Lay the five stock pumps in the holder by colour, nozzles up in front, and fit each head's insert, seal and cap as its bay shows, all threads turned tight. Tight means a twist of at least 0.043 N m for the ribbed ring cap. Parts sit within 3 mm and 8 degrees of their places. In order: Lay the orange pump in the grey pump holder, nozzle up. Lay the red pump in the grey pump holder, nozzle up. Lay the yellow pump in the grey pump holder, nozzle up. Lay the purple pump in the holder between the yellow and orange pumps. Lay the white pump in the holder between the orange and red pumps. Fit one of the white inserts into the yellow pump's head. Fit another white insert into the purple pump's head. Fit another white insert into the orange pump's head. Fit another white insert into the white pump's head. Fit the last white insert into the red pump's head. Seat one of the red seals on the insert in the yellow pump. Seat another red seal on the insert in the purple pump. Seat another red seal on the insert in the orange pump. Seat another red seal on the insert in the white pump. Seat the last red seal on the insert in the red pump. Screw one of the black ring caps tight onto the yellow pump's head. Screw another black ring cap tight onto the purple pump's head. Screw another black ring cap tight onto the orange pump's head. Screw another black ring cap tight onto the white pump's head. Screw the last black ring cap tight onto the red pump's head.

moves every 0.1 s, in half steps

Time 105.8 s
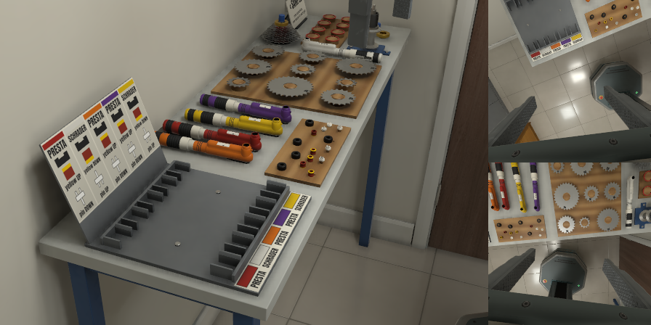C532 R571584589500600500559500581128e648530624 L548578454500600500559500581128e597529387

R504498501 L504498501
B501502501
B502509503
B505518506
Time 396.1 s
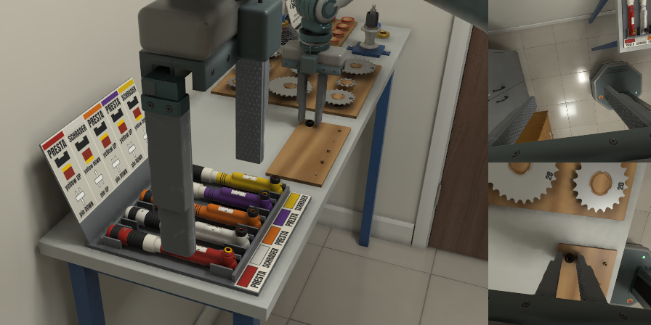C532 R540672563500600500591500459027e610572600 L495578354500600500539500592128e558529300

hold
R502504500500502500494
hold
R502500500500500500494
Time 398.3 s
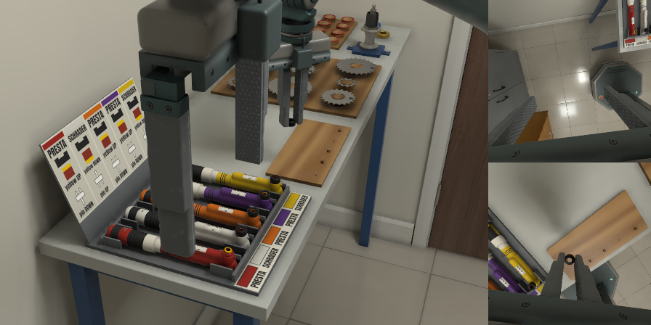C532 R525651521501600500590499543019e576558583 L495578354500600500539500592128e558529300

R450500354498412502500e382500404
R450500354498412502500
R450498354500414502500
R452498355500414502500
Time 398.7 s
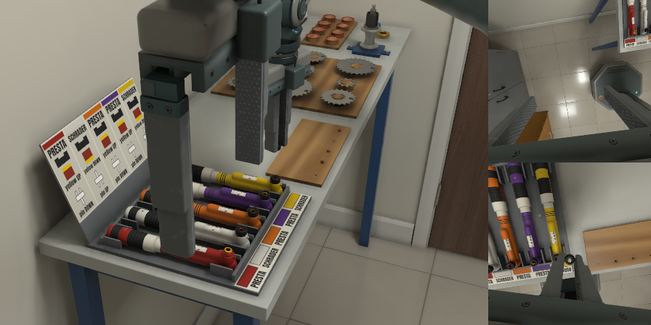C532 R516652498500600500560500580019e558558567 L495578354500600500539500592128e558529300

R452498355500412502500
R450498354498412500500e411518379
R450498354498412500500
R450498354498414502500
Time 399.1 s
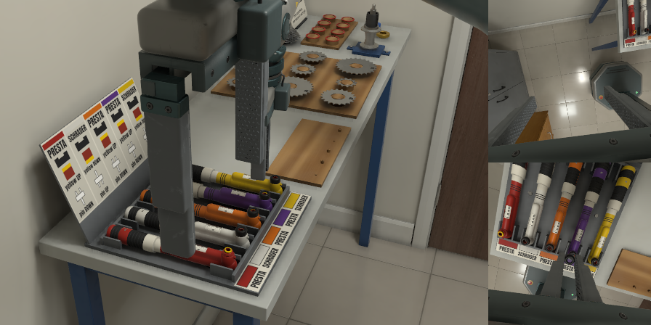C532 R508651475501600500516500599019e543561548 L495578354500600500539500592128e558529300

R454500357500414502500
R455500363500418502500
R458500376500426502500
R465506394498436502500
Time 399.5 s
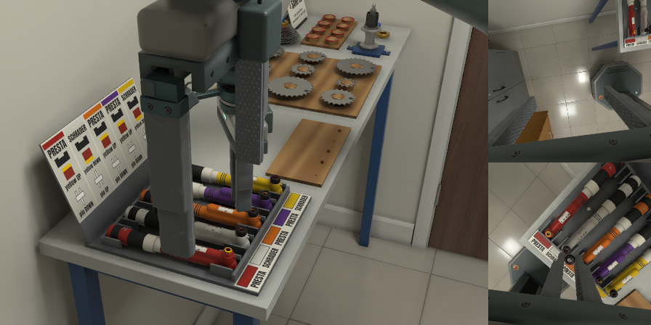C532 R500652453501600501472500596019e533566529 L495578354500600500539500592128e558529300

R473516418498450502500
R481524441498462502500
R490522466500476502500e489514459
R495512483e494508477
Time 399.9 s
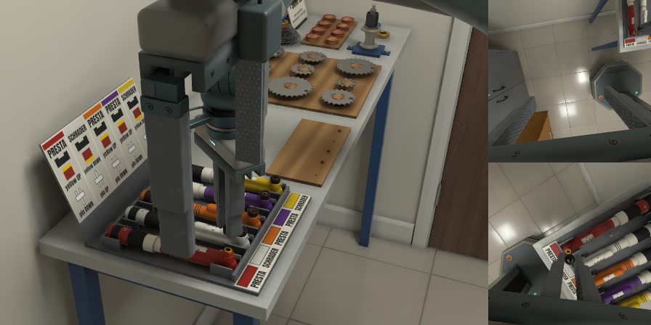C532 R496655441501600500450500586019e530570518 L495578354500600500539500592128e558529300

Re498498487
hold
hold
hold
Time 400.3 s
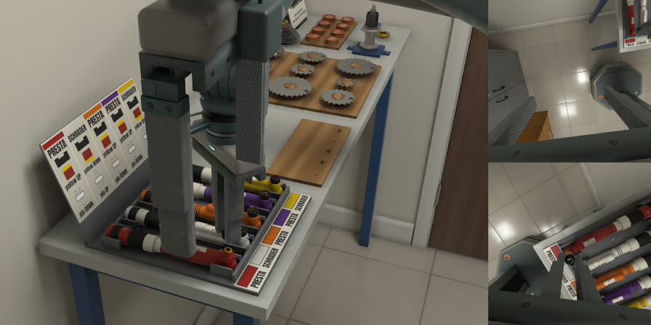C532 R496656441500600500448500585019e530569517 L495578354500600500539500592128e558529300

R502516500
R502532500
R504538503
R504534503500498500500
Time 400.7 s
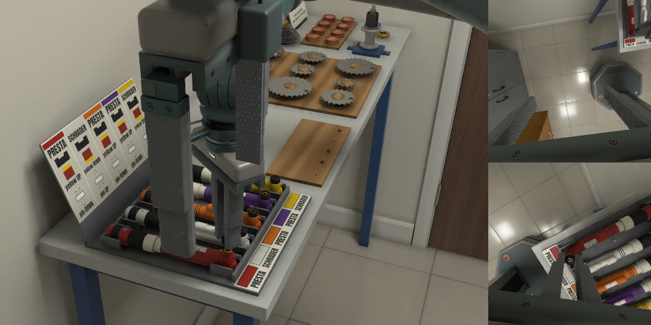C532 R496659441500600500448500585019e529572516 L495578354500600500539500592128e558529300

R504524503500484500500
R502514500500468500500
R502508500500456502500
R502504500500450502500
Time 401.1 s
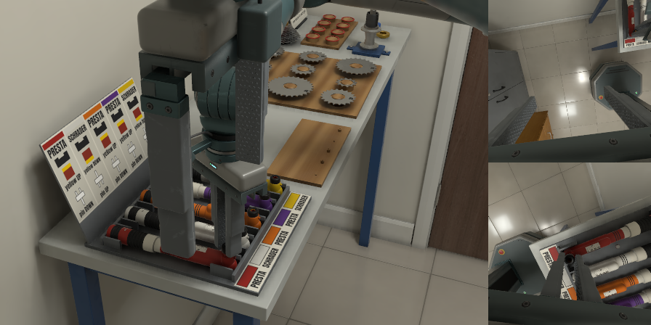C532 R496663441500600500437500578019e529574516 L495578354500600500539500592128e558529300

R504502501500448500500
R504504503500450500500
R502504502500464500500
hold
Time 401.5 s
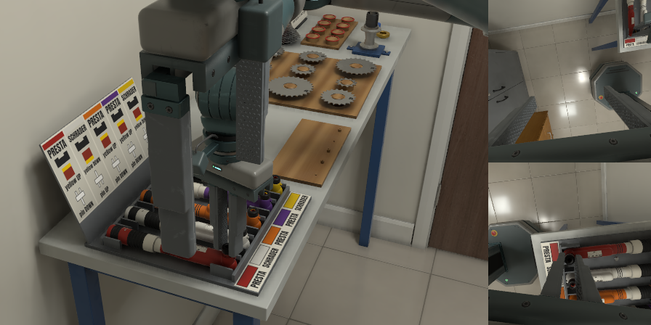C532 R496663441500600500419500559019e529576517 L495578354500600500539500592128e558529300

hold
hold
R502504500500498500500
hold
hold
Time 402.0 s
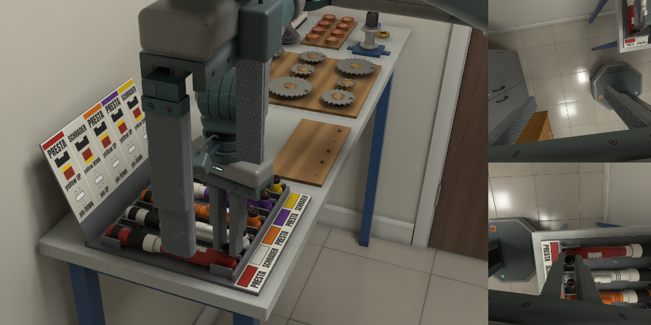C532 R496663441500600500417500555019e529576517 L495578354500600500539500592128e558529300

R502500500
R504496501500504500500
R504496501500516500500
R504498501500532500500
R502500500500544500500
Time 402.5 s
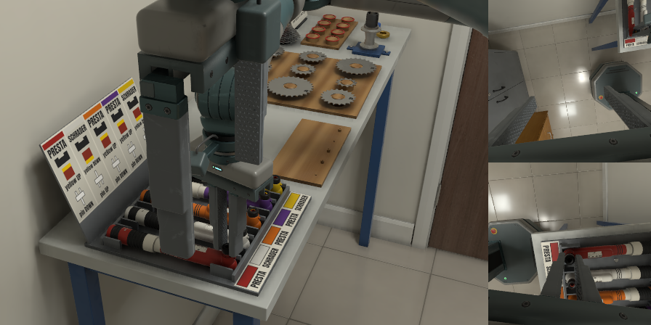C532 R496663441500600500420500561019e529575517 L495578354500600500539500592128e558529300

R502500500500550500500
R502502502498552500500
R502502502498550500500
R504502503500538500500
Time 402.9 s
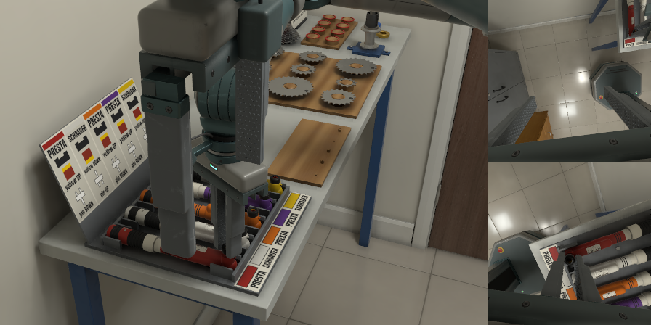C532 R496663441500600500437500578019e529575517 L495578354500600500539500592128e558529300

hold
R504502501
hold
hold
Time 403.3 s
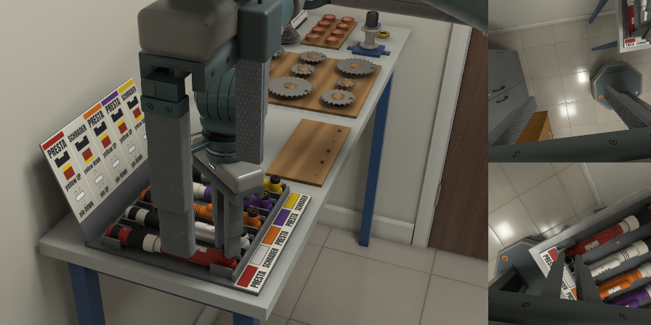C532 R495663441500600500448500585019e529575516 L495578354500600500539500592128e558529300

hold
R504498501
R504494503500496500500
R504494501500484500500
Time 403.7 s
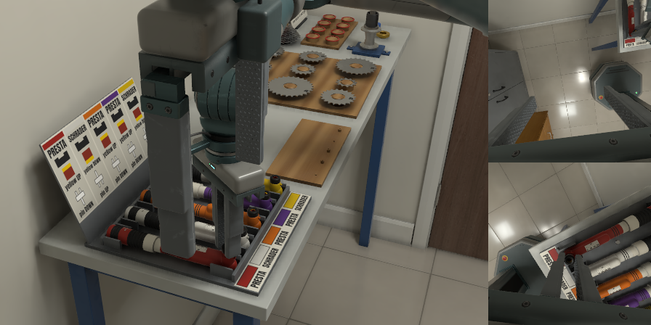C532 R496663441500600500447500585019e529575516 L495578354500600500539500592128e558529300

R504496501500468502500
R504500501500456502500
R504502501500450500500
R502502502500448500500e498508498
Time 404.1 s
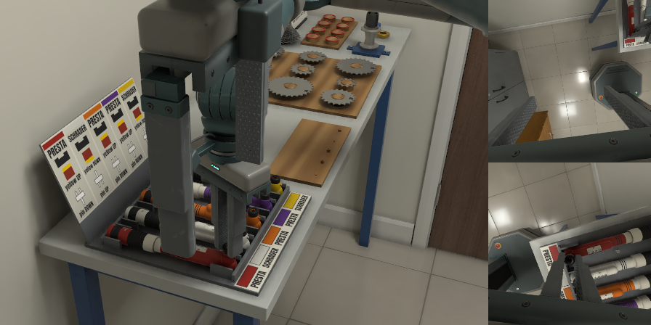C532 R496663441500600500430500571019e529576517 L495578354500600500539500592128e558529300

R502502502500450500500
R502502500500462500500
hold
hold
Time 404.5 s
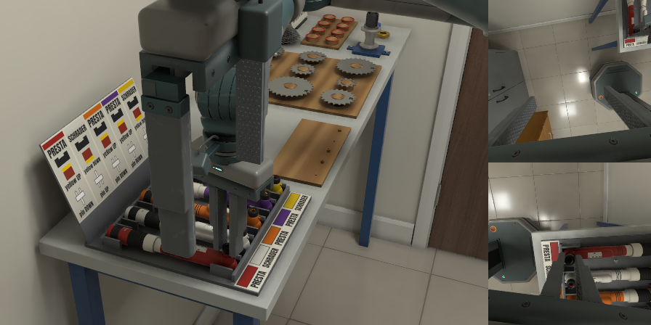C532 R496663441500600500417500556019e529576517 L495578354500600500539500592128e558529300

hold
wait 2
R502498500
R502494500498504500500
R502494502498518500500
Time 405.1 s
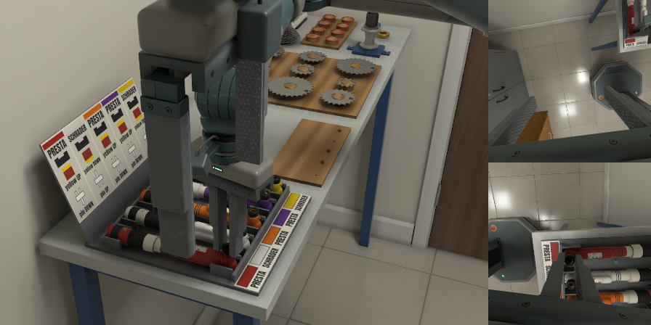C532 R496663441500600500417500556019e529576517 L495578354500600500539500592128e558529300

R504496503500532500500
R504500503500544500500
R504502501500550500500
R502502500500552502500
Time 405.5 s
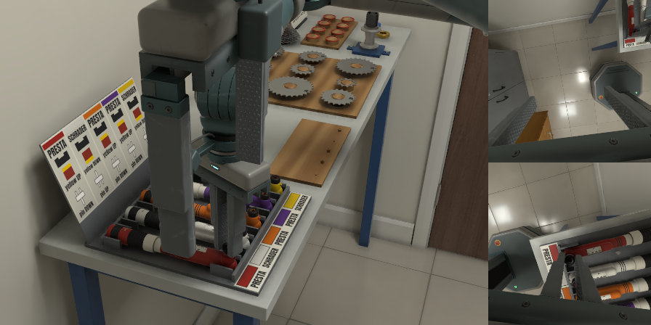C532 R496663441500600500432500573019e529576517 L495578354500600500539500592128e558529300

R502502500500550502500e499496494
R502502500500536500500
R504502501500522500500
hold
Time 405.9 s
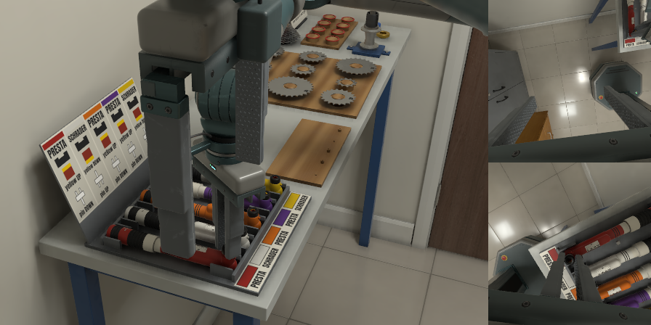C532 R496664441500600500447500585019e529575517 L495578354500600500539500592128e558529300

hold
hold
hold
R502500500500528500500
R502500500500560500500
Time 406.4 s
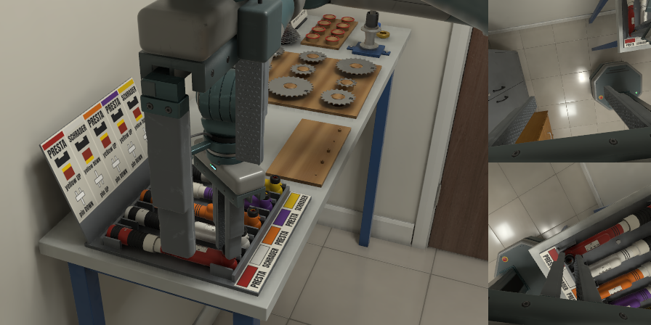C532 R496664441500600500448500586019e529575517 L495578354500600500539500592128e558529300

R502500500500596500500e500492492
R502500502500620500500
R502498502500634500500
R502498502500640500500e501482492
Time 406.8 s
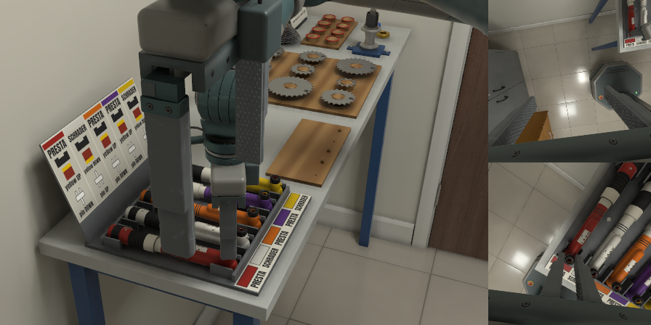C532 R496664441500600500506500600019e529573516 L495578354500600500539500592128e558529300

R502498502500644500500
R502498500500644500500
R504498501500644500500
R504498501500644502500e502478490
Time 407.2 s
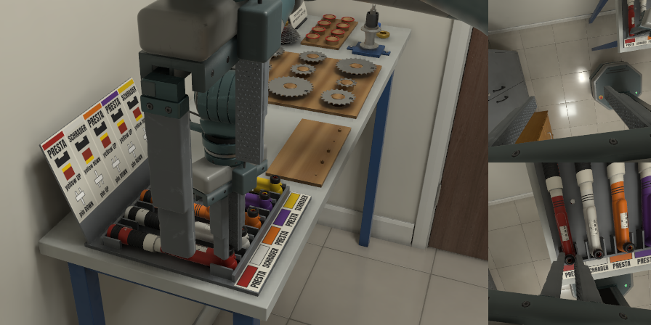C532 R496664441500600500574500567019e529570514 L495578354500600500539500592128e558529300

R504498501500644502500
R504498501500644500500
R504498501500644500500e503472484
R502498500500644500500
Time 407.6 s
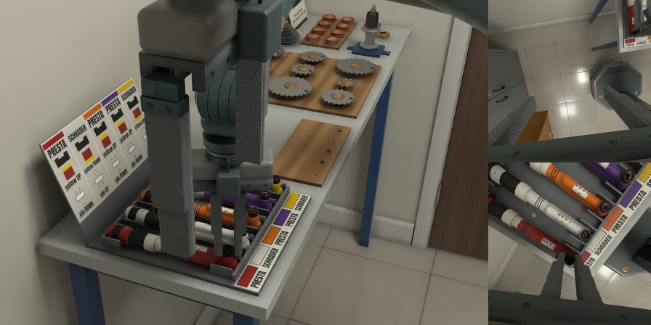C532 R496664441500600500600500495019e530566513 L495578354500600500539500592128e558529300

R504498501500644500500
R504498501500644500500
R504498501500644500500
R504498501500646500500
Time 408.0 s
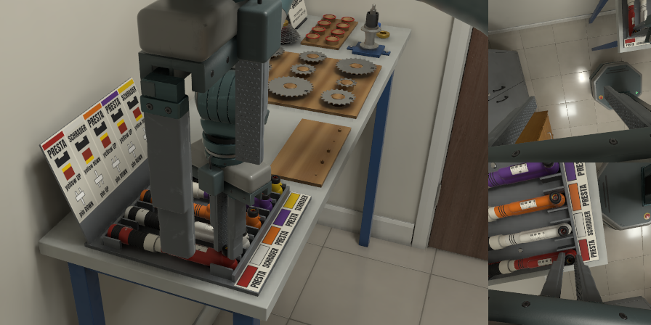C532 R496664441500600500567500426019e530561511 L495578354500600500539500592128e558529300

R504498501500646500500e505466472
R504498501500644500500
R502498500500644500500
R502498500500644500500
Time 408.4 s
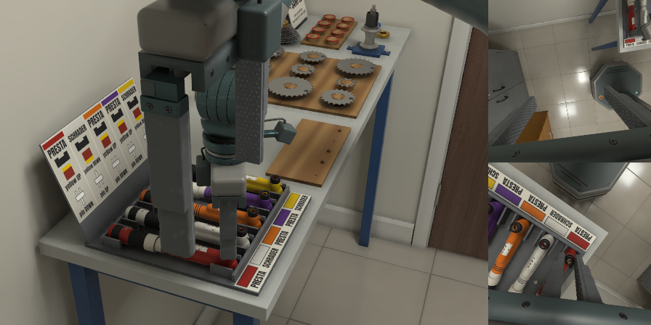C532 R496664441500600500495500400019e531555507 L495578354500600500539500592128e558529300

R502498500500644500500
R504498501500644500500
R504498501500644500500
R504498501500638500500
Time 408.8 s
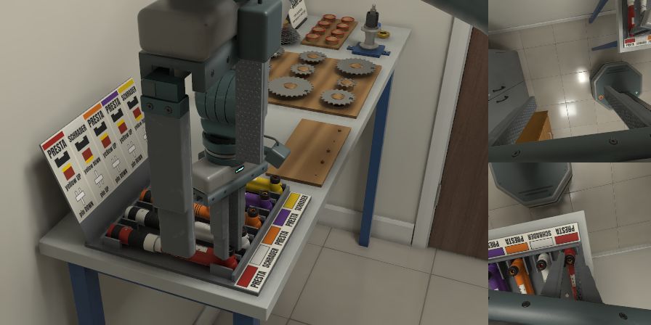C532 R496664441500600500426500433019e533549502 L495578354500600500539500592128e558529300

R502498500500600500500
R502498500500558500510
R502498500500524500506
hold
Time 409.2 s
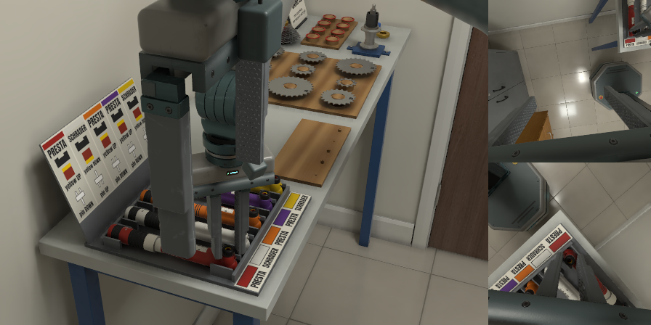C532 R496664440500600500404500471025e534546498 L495578354500600500539500592128e558529300

hold
hold
hold
R504498501500454500500e485544536
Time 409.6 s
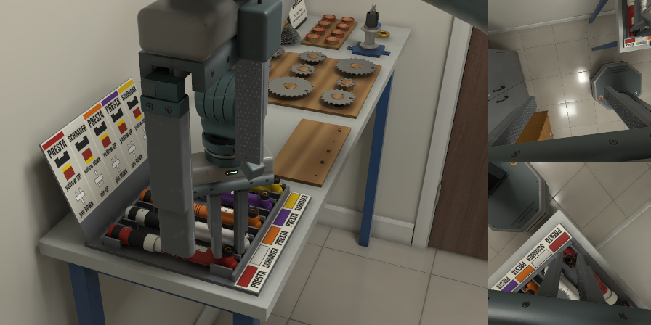C532 R496664441500600500404500471025e534546498 L495578354500600500539500592128e558529300

R504498501500408500500e479568557
R502500502500370500500
R499498504500354502500
R502498502500348502500
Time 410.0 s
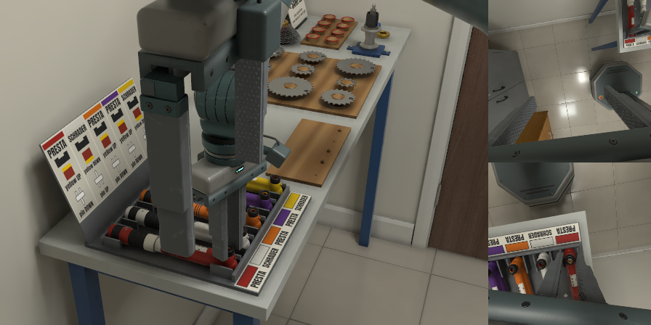C532 R495664441500600500443500418025e531555506 L495578354500600500539500592128e558529300

R504498501500346502500
R504498499500346500500
R502498500500346500500
R502498500500348500500
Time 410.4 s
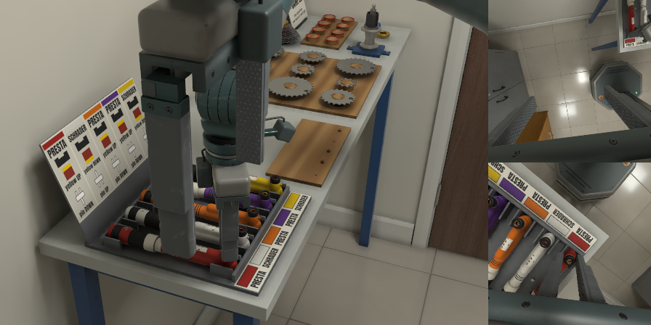C532 R496664441500600500523500403025e530562511 L495578354500600500539500592128e558529300

R502498502500346500500
R504498501500346500500
R504498503500346500500e496528509
R504498501500346500500
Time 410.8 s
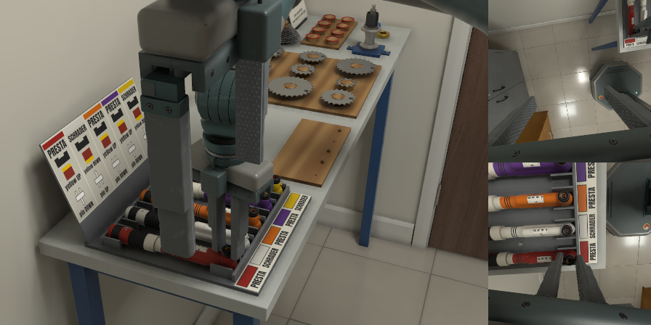C532 R496664441500600500588500452025e529567513 L495578354500600500539500592128e558529300

R502498500500346500500
R502498500500346500500
R502500502500346500500
R502498502500346500500
